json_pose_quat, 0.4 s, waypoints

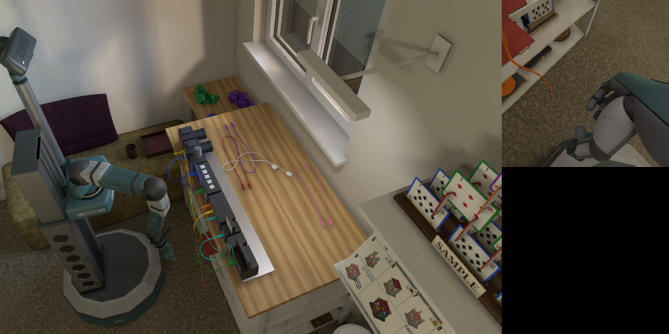R 350 -149 496, 10 49 -87, 20 -86 -46, 17, tips 17 24 106, 17 69 108, 7 44 74. Base. Camera 392 -1234 2351, 21 63 -75, 96 -28 4
{"arm": {"position": [0.350, -0.149, 0.496], "rotation": [0.246, -0.963, -0.087, -0.073], "gripper": 0.017, "thumb": [0.017, 0.024, 0.106], "index": [0.017, 0.069, 0.108], "middle": [0.007, 0.044, 0.074]}, "base": [0.000, 0.000, 0.000]}

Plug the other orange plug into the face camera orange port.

{"arm": {"position": [0.350, -0.149, 0.397], "thumb": [0.017, 0.025, 0.106]}}
